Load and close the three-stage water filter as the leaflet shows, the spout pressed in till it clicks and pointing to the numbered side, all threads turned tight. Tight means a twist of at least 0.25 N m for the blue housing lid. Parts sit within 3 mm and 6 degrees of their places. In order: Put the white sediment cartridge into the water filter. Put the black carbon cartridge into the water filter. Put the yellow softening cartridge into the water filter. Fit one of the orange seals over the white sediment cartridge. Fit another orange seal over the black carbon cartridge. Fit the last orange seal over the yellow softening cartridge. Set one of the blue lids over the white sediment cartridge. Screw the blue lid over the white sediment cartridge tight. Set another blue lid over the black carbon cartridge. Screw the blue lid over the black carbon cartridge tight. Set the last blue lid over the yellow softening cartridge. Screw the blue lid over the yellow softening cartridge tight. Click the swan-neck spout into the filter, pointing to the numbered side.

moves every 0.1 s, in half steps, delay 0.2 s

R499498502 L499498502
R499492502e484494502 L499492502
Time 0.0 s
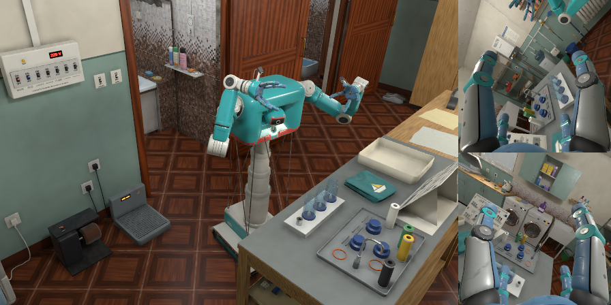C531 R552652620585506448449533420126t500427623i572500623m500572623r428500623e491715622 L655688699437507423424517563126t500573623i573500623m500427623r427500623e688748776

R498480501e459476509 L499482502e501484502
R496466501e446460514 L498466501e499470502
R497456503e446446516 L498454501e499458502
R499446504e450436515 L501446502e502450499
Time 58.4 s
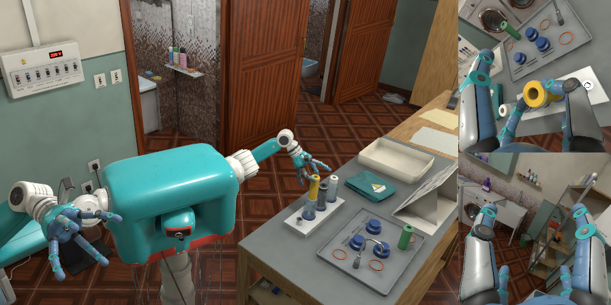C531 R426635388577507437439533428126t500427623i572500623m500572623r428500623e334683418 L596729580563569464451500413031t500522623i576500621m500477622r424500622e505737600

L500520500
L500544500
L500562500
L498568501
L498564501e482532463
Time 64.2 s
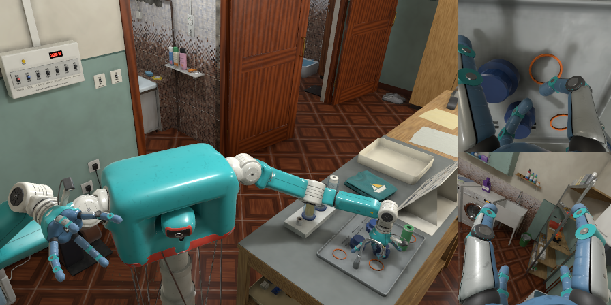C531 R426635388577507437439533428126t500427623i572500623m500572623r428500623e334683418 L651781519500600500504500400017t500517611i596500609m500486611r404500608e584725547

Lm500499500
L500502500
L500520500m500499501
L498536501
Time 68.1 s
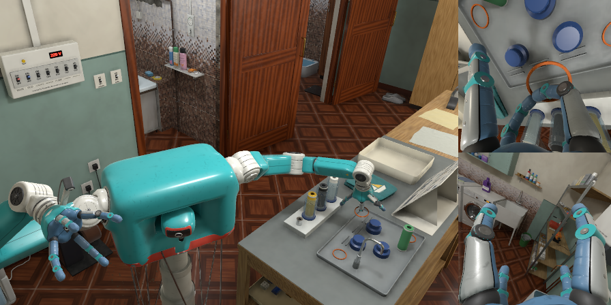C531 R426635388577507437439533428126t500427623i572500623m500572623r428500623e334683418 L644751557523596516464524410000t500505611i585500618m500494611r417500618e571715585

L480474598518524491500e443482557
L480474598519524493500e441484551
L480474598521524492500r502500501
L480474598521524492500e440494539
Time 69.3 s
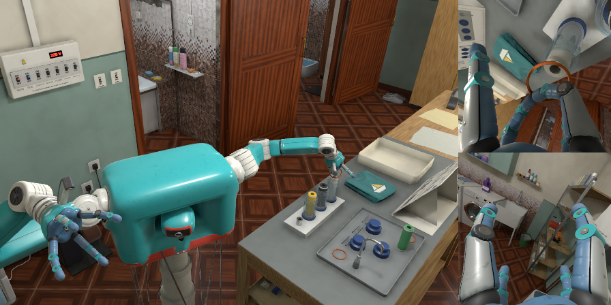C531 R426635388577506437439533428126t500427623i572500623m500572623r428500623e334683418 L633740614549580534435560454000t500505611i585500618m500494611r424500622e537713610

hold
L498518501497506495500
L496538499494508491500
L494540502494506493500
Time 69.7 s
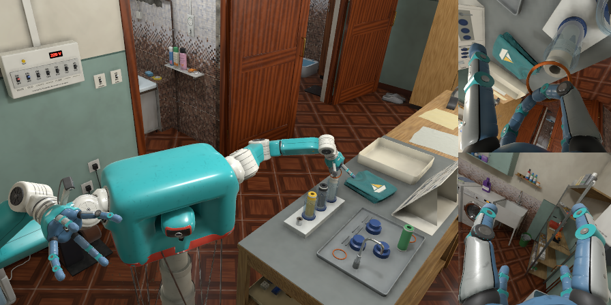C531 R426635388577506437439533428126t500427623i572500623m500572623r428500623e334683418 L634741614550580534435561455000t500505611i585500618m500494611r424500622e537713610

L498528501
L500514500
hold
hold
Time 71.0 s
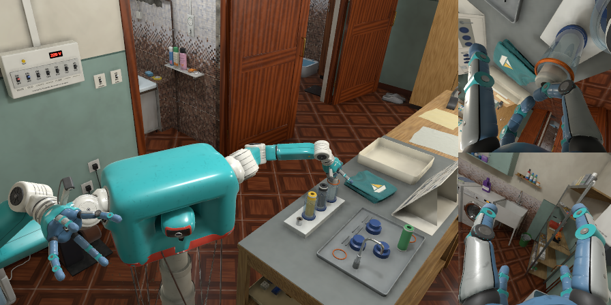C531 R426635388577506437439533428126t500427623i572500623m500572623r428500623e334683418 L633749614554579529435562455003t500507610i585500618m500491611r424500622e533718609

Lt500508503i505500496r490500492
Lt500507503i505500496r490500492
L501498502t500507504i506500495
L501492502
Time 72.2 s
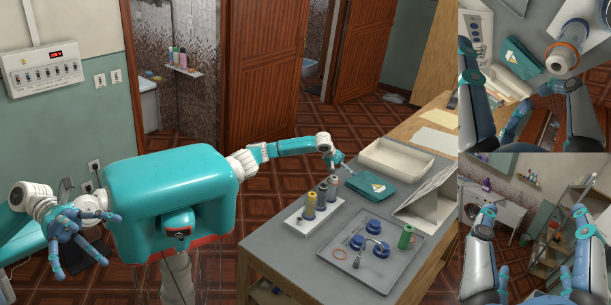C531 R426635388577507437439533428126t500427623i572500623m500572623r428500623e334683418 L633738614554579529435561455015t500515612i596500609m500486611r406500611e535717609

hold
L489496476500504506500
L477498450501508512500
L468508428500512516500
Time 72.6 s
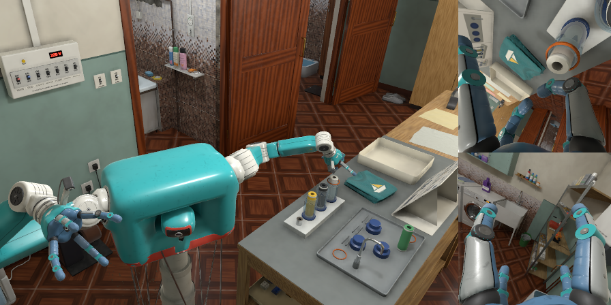C531 R426635388577506437439533428126t500427623i572500623m500572623r428500623e334683418 L633738614554579529435561455014t500514612i596500609m500486611r406500611e535717609

L466518412499514521500e511504495
L468524403498514523500e522506490
L471526400498516523500e530506488
L477526398497518521500e539502483
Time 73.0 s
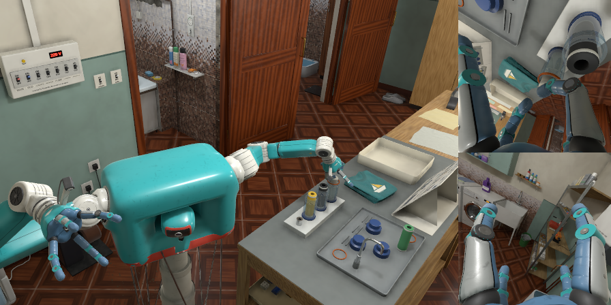C531 R426635388577506437439533428126t500427623i572500623m500572623r428500623e334683418 L627740599547585525425553461014t500514612i596500609m500486611r406500611e536716609

L482526399497518521500e546506478
L487526398495518522500e554506469
L493526396495518522500
L500524397495518522500e568478468
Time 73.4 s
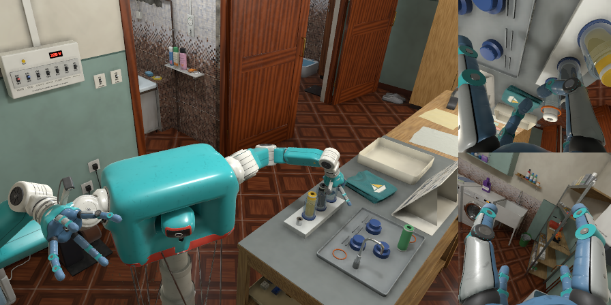C531 R426635388577507437439533428126t500427623i572500623m500572623r428500623e334683418 L621747574533593518412537472014t500514612i596500609m500486611r406500611e544717605

L503526396495518522500
L508528398493518520500e569480455
L513534401492518519500e565482450
L515546409492518519500e559494443
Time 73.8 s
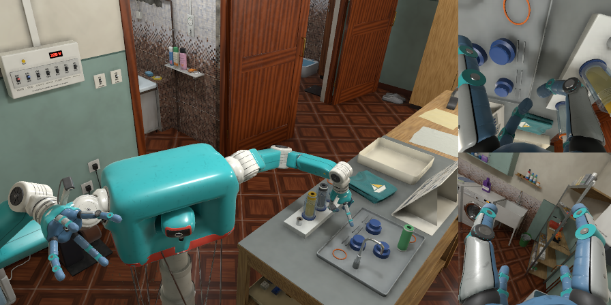C531 R426635388577506437439533428126t500427623i572500623m500572623r428500623e334683418 L621754551520597511404521484014t500514612i596500609m500486611r406500611e558714598

L517560417491518519500e548516440
L516576434491518519500e533532444
L512586453492518517500e518540450
L505580474492512510500e503540466
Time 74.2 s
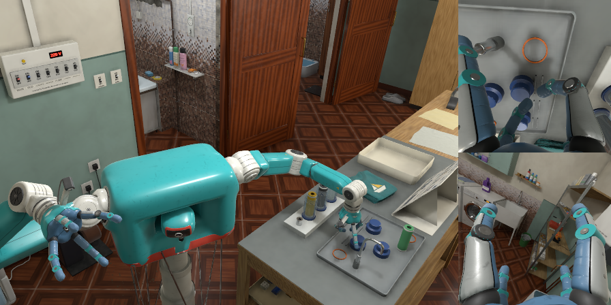C531 R426635388577507437439533428126t500427623i572500623m500572623r428500623e334683418 L624766531506600504400507496014t500514612i596500609m500486611r406500611e572714585

L501566489
L499538498498502501500
hold
hold
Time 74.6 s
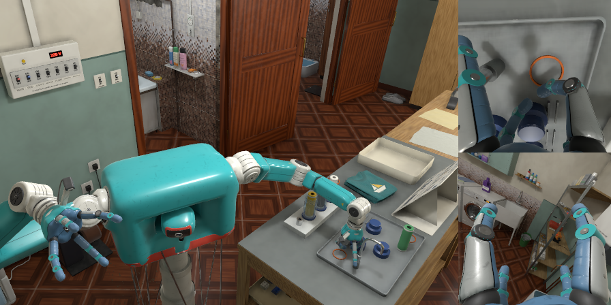C531 R426635388577507437439533428126t500427623i572500623m500572623r428500623e334683418 L625781526500600500400500503014t500514612i596500609m500486611r406500611e574721577

hold
hold
L499518502
L497538503
L498538501
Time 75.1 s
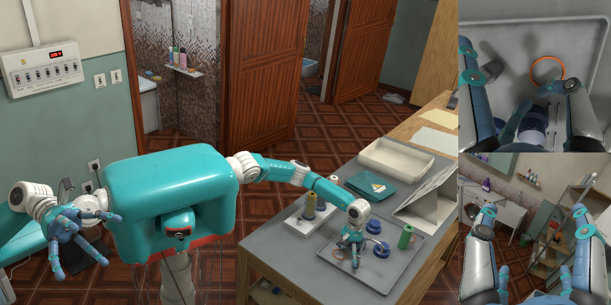C531 R426635388577506437439533428126t500427623i572500623m500572623r428500623e334683418 L625783526500600500400500504014t500514612i596500609m500486611r406500611e574722577

L500526500
L498512501
hold
hold
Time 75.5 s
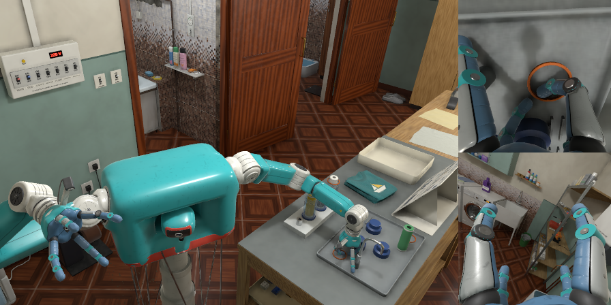C531 R426635388577507437439533428126t500427623i572500623m500572623r428500623e334683418 L625791526500600500400500504014t500514612i596500609m500486611r406500611e573725575

hold
Lt500495500m500505500r498500498
hold
Lt500495500m500505500
Lt500495500m500505500
Lt500495500m500505500
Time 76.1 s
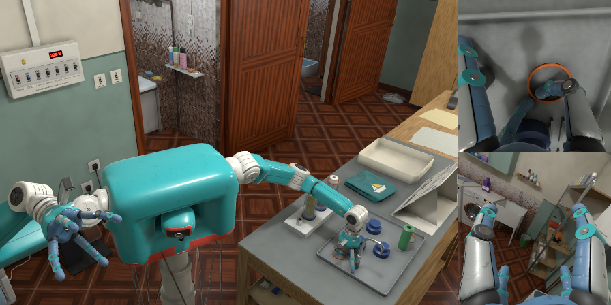C531 R426635388577507437439533428126t500427623i572500623m500572623r428500623e334683418 L625791526500600500400500504009t500511612i596500609m500488611r406500611e573725575

Lt500495500m500505500
Lt500497497i499500500m500505496r498500498
Lt500497496i498500502m500505495r500500499
L501496502t500494495i497500502m500508494r501500500
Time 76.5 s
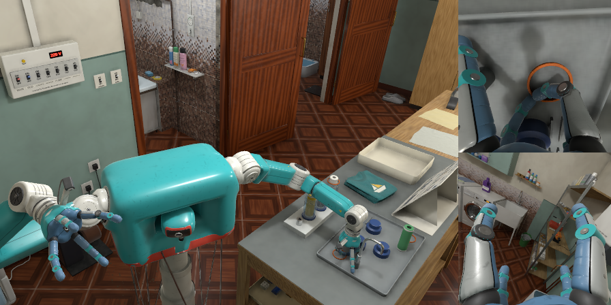C531 R426635388577506437439533428126t500427623i572500623m500572623r428500623e334683418 L625790526500600500400500504000t500505612i596500609m500493612r407500611e573725575

L500488500t500494496i498500501
L499476502501498498500t500493496i498500502m500509495r501500500
L497462505t500493495i495500504m500510494e501488510
L490450517503494495500m500511492r499500499e493482527
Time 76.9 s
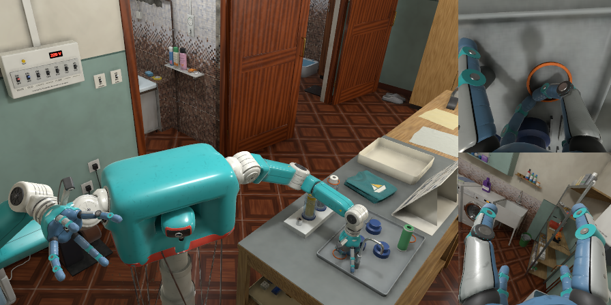C531 R426635388577507437439533428126t500427623i572500623m500572623r428500623e334683418 L625790526500600500400500504000t500505612i592500612m500493612r410500614e573725576

L477442539506490490500t500492493r499500499e480472549
L468438558509486487500t500491493i497500502m500512491r499500499e467466564
L466434567509482485500t500491492i497500502m500513490r499500499e462464566
L468432568508482483500t500490492i496500502m500514489r499500499e455468564
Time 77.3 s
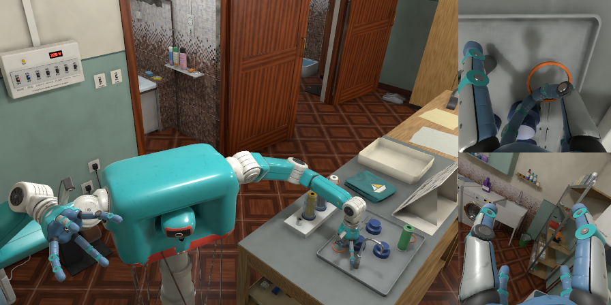C531 R426635388577507437439533428126t500427623i572500623m500572623r428500623e334683418 L623780531504600503400504499000t500505612i588500615m500494612r414500617e571720582

L471430572508482483500
L474432573508482483500t500490491i496500503m500515488r498500499
L478432572508482481500i494500503
L484430573508482481500i496500502
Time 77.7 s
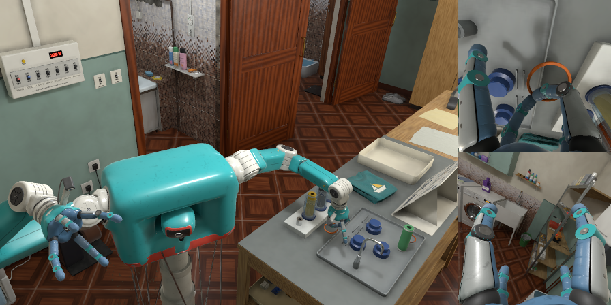C531 R426635388577507437439533428126t500427623i572500623m500572623r428500623e334683418 L616767544515599509402516488000t500505612i584500618m500494612r417500619e561713596

L488430573508482481500i499500500r499500499e448480539
L492432572506482482500i498500501e449486532
L495432574506484482500e450502523
L499430575505484480500i497500501r502500501e453512517
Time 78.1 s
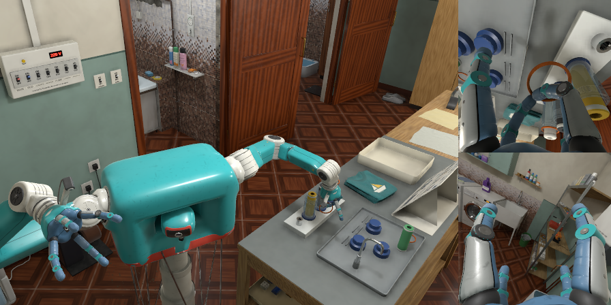C531 R426635388577506437439533428126t500427623i572500623m500572623r428500623e334683418 L612750562528594518409532475000t500505612i579500620m500494612r415500618e549707606

L503432576505484480500r504500502e458504515
L508436577505484480500e461494517
L513444581503484481500i499500500r504500502e467516507
L517474578503484479500e465534501
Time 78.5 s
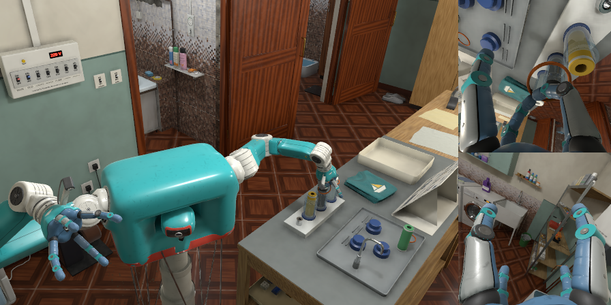C531 R426635388577506437439533428126t500427623i572500623m500572623r428500623e334683418 L612735578539589525418545465000t500505612i576500621m500494612r417500619e539707611

L518522568503486479500r504500502e458540499
L515550548502490485500e462540496
L507558525e473534493
L502546508501498498500
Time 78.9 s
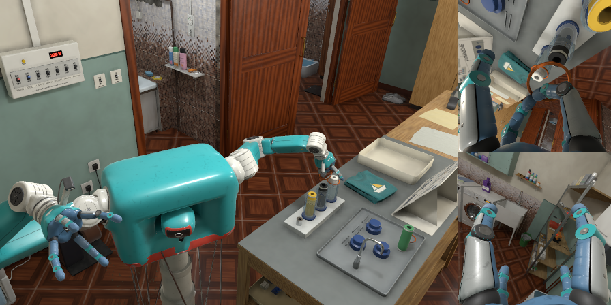C531 R426635388577507437439533428126t500427623i572500623m500572623r428500623e334683418 L615731595548581532430558457000t500505612i575500622m500494612r421500621e530713612

L500522500
hold
hold
hold
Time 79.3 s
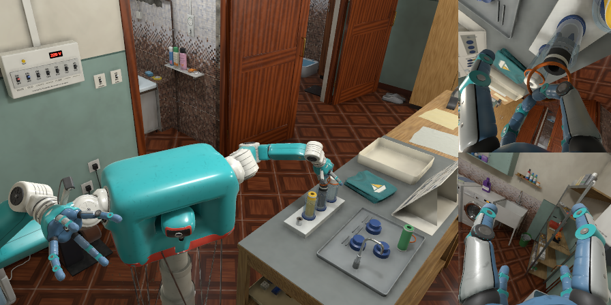C531 R426635388577506437439533428126t500427623i572500623m500572623r428500623e334683418 L616740599550580534433560456000t500505612i575500622m500494612r423500622e526718611

L500520500497502503500
L498542501493502504500
L498544501
L500530500
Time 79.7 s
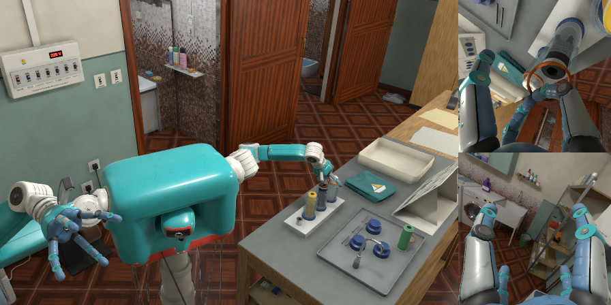C531 R426635388577506437439533428126t500427623i572500623m500572623r428500623e334683418 L616742598550580533433560456000t500505612i575500622m500494612r423500622e526718610

L500514500
L500504500
hold
hold
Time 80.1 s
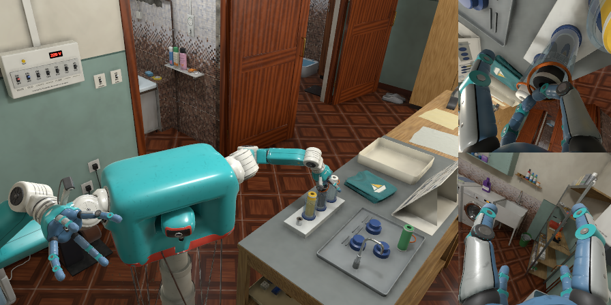C531 R426635388577507437439533428126t500427623i572500623m500572623r428500623e334683418 L616749598549581531432558455000t500505612i575500622m500494612r423500622e524721609

Lt500494496m500508495
Lt500500501m500501500
Lt500502500m500499500
L501498502t500503500m500497500
Lt500505500m500495500
Lt500510500i506500497m500492500r494500497
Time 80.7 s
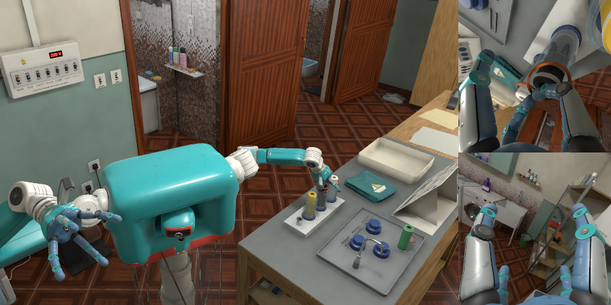C531 R426635388577506437439533428126t500427623i572500623m500572623r428500623e334683418 L616749598549582531432558455000t500505613i575500622m500493613r423500622e524721609

Lt500510499i513500493m500495499r488500493
Lt500510500i513500493
Li513500491r489500493
L500504500501500502500t500507503i510500493r491500493
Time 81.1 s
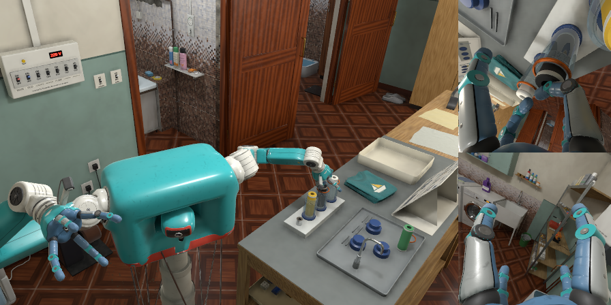C531 R426635388577506437439533428126t500427623i572500623m500572623r428500623e334683418 L616749599549581531432558455010t500510610i581500619m500487612r418500619e524721610

L500502500r493500494
L500496500t500506504i504500497e499506498
L500484500r497500498
L500470500t500504503
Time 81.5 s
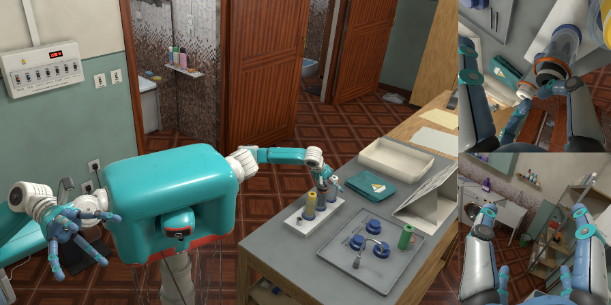C531 R426635388577506437439533428126t500427623i572500623m500572623r428500623e334683418 L616748598548582531432557455014t500514609i595500610m500486611r407500611e525720610

L500458500t500499501e507492502
L498456501t500496499e511506495
L500464500t500495499e511510493
L502482499e507506496
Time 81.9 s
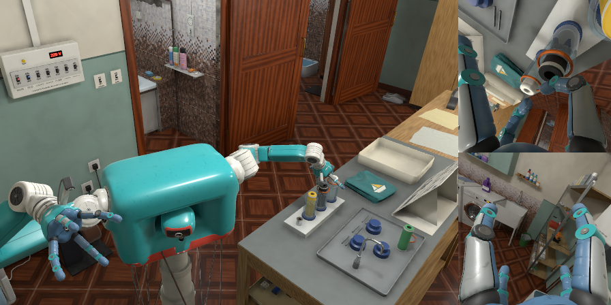C531 R426635388577507437439533428126t500427623i572500623m500572623r428500623e334683418 L616743598548582531432557455019t500519613i596500609m500486611r404500608e526719610

hold
hold
hold
L495484483500504500500
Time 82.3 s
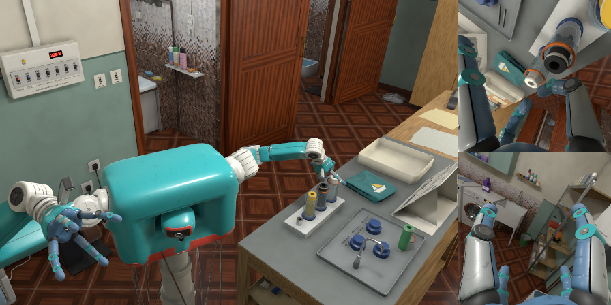C531 R426635388577506437439533428126t500427623i572500623m500572623r428500623e334683418 L616739598548582531432557455014t500514612i596500609m500486611r404500609e528721609

L490472461500510500500
L485470442500512500500
L482474432500512500500e519500495
L483480434500512500500
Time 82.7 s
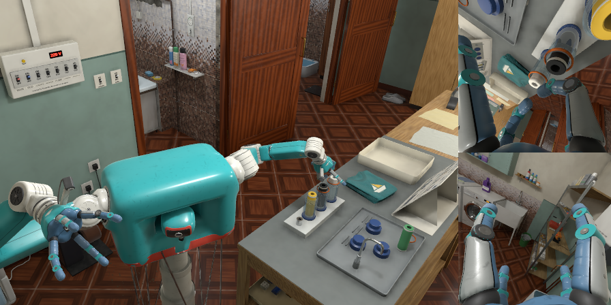C531 R426635388577506437439533428126t500427623i572500623m500572623r428500623e334683418 L615736594550582529430558458014t500514612i596500609m500486611r404500609e529719609

L486484446500510500500
L492490469
hold
hold
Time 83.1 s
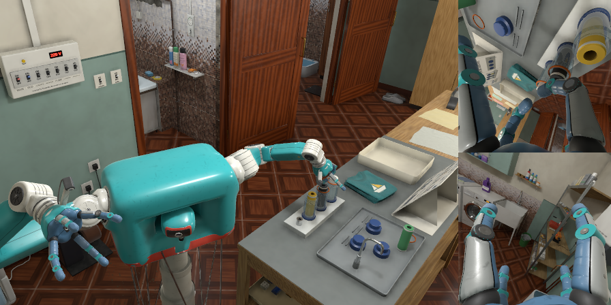C531 R426635388577506437439533428126t500427623i572500623m500572623r428500623e334683418 L611731580552581525427558464014t500514612i596500609m500486611r404500609e533719609

hold
hold
B493500495
B482500486
L496498509498502501500 B471501475
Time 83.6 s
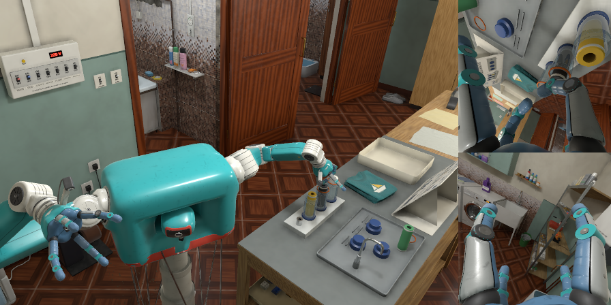C531 R426635388577506437439533428126t500427623i572500623m500572623r428500623e334683418 L611731579552582525427558464014t500514612i596500609m500486611r404500609e534719608

L496498509 B460500466
R496496507 B450500459
B443500449
R497498503 L500498500 B439500443
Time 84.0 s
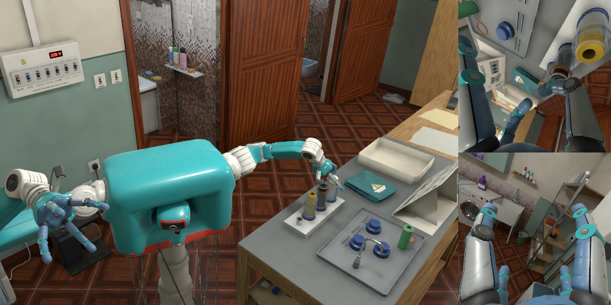C531 R414635401574506433435533432126t500427623i572500623m500572623r428500623e324683437 L611731581553582521424557469014t500514612i596500609m500486611r404500609e535719615

L500498500 B437500440
B437500437
B442501438
B449501441
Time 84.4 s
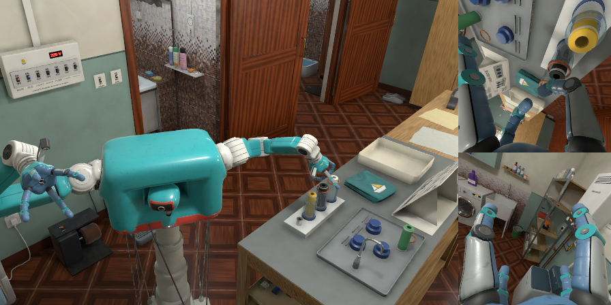C531 R394635427566506425428533439126t500427623i572500623m500572623r428500623e307684478 L610731584555582515421557477014t500514612i596500609m500486611r404500609e539719628

B457502450
B468502462
R503498497 L502500499 B480502475
L501498498 B491503487
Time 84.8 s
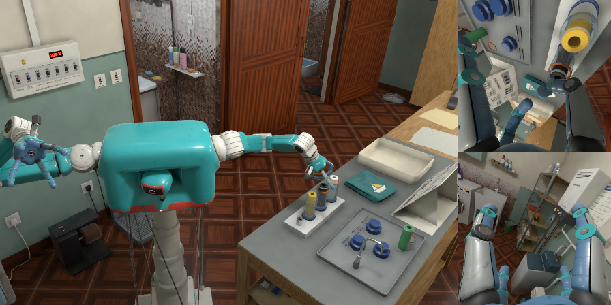C531 R371635461554506416419533451126t500427623i572500623m500572623r428500623e294684518 L608731583557582506419557490014t500514612i596500609m500486611r404500609e544719635

R503500489 L501498498 B496504491
B495504486
B492504479
R499494511 B490503472
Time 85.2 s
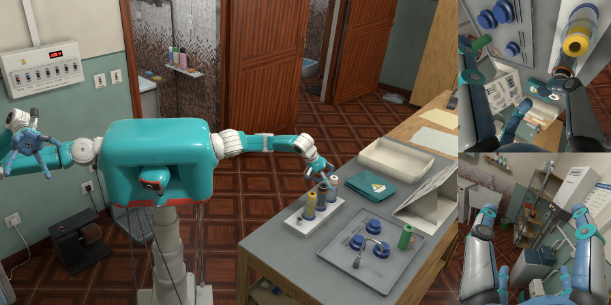C531 R365635469549507413417533455126t500427623i572500623m500572623r428500623e290683530 L608731579557582503418557494014t500514612i596500609m500486611r404500609e545719635

R498496509 L501498502 B487503465
B484503456
B481503449
L501498504 B479502445
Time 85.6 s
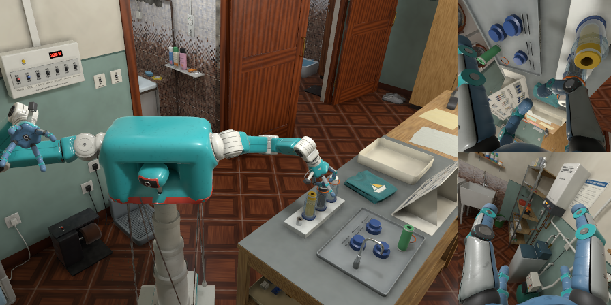C531 R356635480541506409413533463126t500427623i572500623m500572623r428500623e287683548 L608731569557582498418557501014t500514612i596500609m500486611r404500609e551719629

L501498502 B477501440
B475501431
R498498501 B474501426
L502500501 B473500423
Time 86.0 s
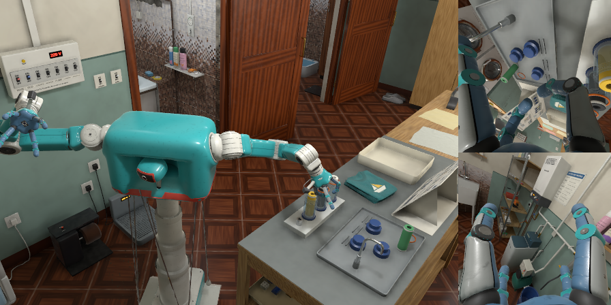C531 R345635500528506404409533475126t500427623i572500623m500572623r428500623e286683581 L606731551556582490419557512014t500514612i596500609m500486611r404500609e559719618

R501498502 B471499418
L498496499 B471499412
B471499407
B471498404
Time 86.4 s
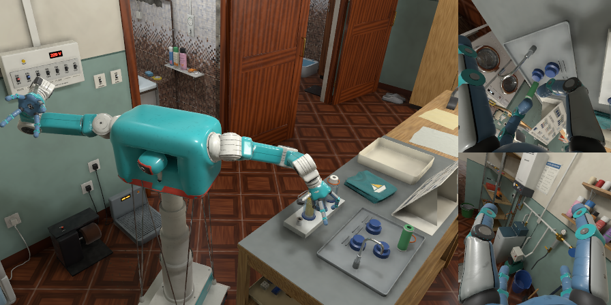C531 R331635535505506400406533497126t500427623i572500623m500572623r428500623e292683624 L597731525553582477424557531014t500514612i596500609m500486611r404500609e567719602

R500498500500502500500 B471499402
B472499401
L500500500 B473498402
B474498405
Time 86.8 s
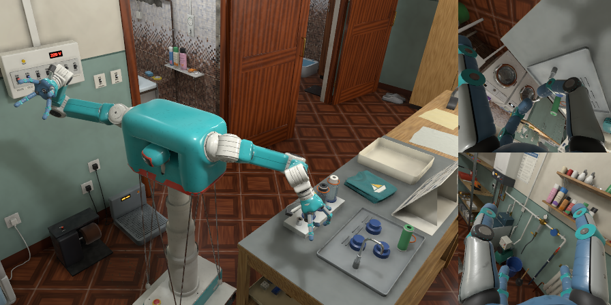C531 R326635571483506402407533518126t500427623i572500623m500572623r428500623e307683666 L583731502546582466433557547014t500514612i596500609m500486611r404500609e571719585

B475499409
L502498499 B477498415
B480498424
B482498431
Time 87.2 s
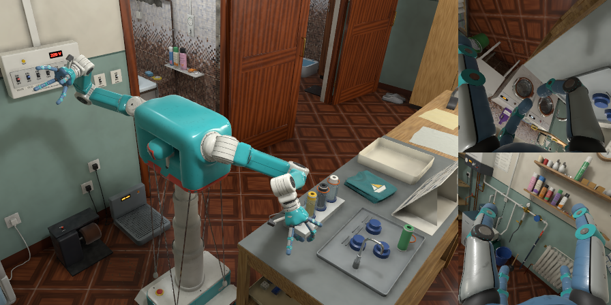C531 R327635606462506408414533538126t500427623i572500623m500572623r428500623e329683702 L564731483538582457444557560014t500514612i596500609m500486611r404500609e570719566

R495500497 L498496501 B484498441
B487498453
R503496497 B491497462
R498498499500498500500 L498498501 B494497473
